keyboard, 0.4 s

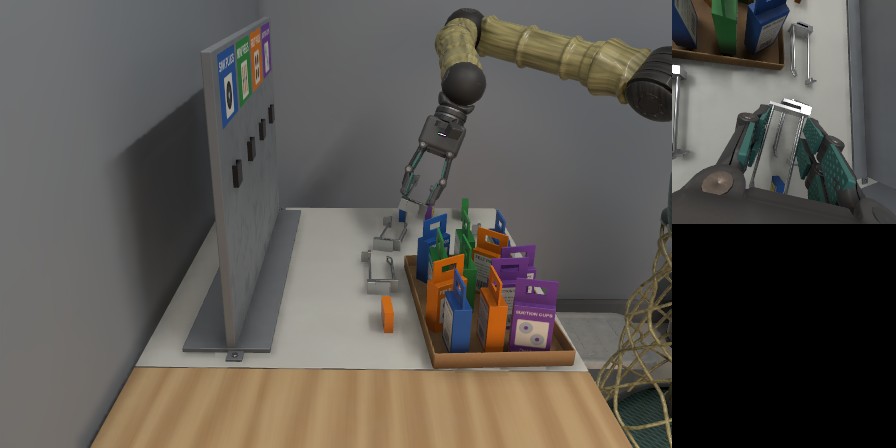R 165 417 1164, -38 86 -33, -91 -28 30, 45. Camera 522, 0 38 92, 100 1 0

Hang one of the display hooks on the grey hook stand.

> a77 r71 w36 i16 e27 j19 x12
